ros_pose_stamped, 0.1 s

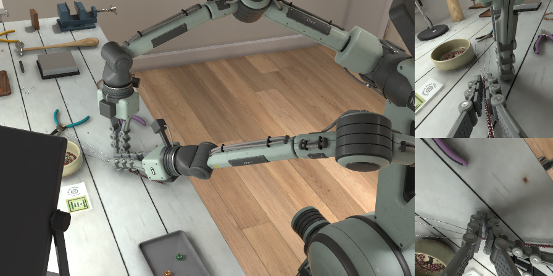R 683 -358 18, 0 0 -100, -56 83 0, 5. L 699 -310 21, 54 -73 -42, -80 -60 0, 6. Camera 921 599 781, -35 -72 -59, -92 39 7
right_pose: {position: {x: 0.6831, y: -0.3576, z: 0.0181}, orientation: {x: 0.294, y: -0.956, z: 0.000, w: 0.000}}
right_gripper: {position: 0.0046}
left_pose: {position: {x: 0.6992, y: -0.3098, z: 0.0213}, orientation: {x: 0.754, y: -0.377, z: 0.481, w: 0.241}}
left_gripper: {position: 0.0056}

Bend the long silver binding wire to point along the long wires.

right_pose: {position: {x: 0.6831, y: -0.3576, z: 0.0175}, orientation: {x: 0.294, y: -0.956, z: -0.001, w: 0.000}}
right_gripper: {position: 0.0001}
left_gripper: {position: 0.0000}
